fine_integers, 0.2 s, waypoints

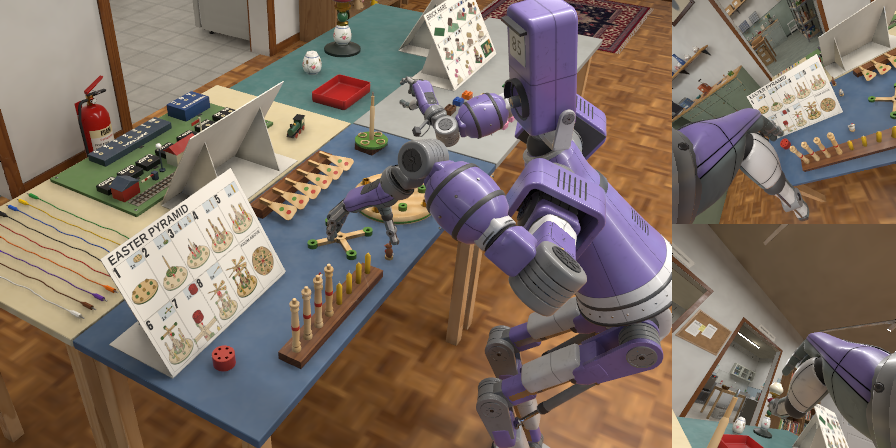R 533 -543 222, 71 -62 -34, 13 -35 93, 26, tips 15 18 125, 15 75 125, 6 43 74, -10 40 66. L 419 353 341, 0 0 -100, -100 0 0, 96, tips 15 12 123, 21 -106 124, 4 -106 125, -13 -107 122. Base. Camera 149 1447 1167, 23 -78 -58, -96 -29 0
53326,-54251,22233,18658,6499,6905,2587,1505,1837,12466,1475,7507,12511,644,4340,7400,-1019,4021,6584,41940,35301,34082,-22212,22213,1,9600,1502,1202,12308,2109,-10567,12423,399,-10622,12529,-1254,-10688,12155,0,0,0

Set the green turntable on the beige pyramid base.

55439,-56295,18457,21754,5552,7800,2580,1512,1837,12470,1466,7519,12512,608,4354,7323,-1019,4021,6592,41936,35308,34079,-22212,22215,6,9600,1502,1202,12308,2109,-10567,12423,399,-10622,12529,-1254,-10688,12155,-2,-5,-3
